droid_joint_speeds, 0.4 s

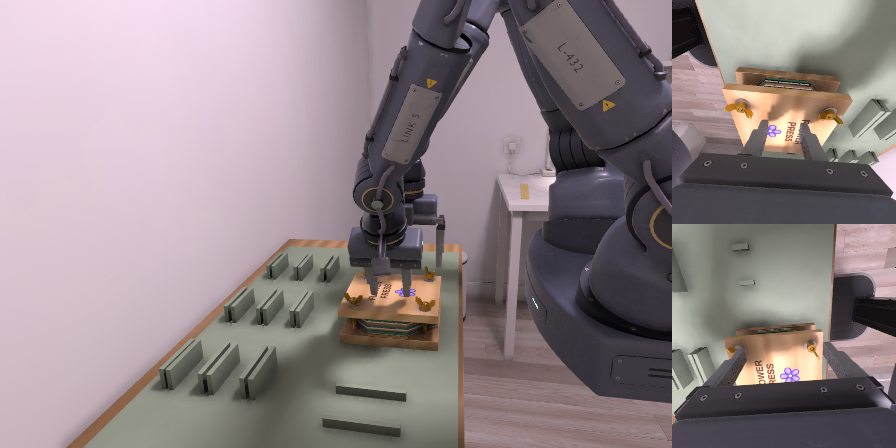R joints -41 42 -24 114 -5 35 -64, 390 -69 933, 0 0 -100, -100 0 0, 110. L joints -12 40 -2 115 17 25 -95, 406 40 920, 0 -44 -90, 100 1 0, 44. Torso joints 573. Base. Camera 299 776 1252, 25 -93 -28, -97 -24 -5

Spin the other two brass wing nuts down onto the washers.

[0.02, 0.02, 0.01, 0.00, 0.00, -0.03, -0.01, 0.00, 0.02, 0.03, 0.01, 0.00, 0.00, -0.03, -0.02, 0.60, 0.000, 0.000, 0.000, 0.000]
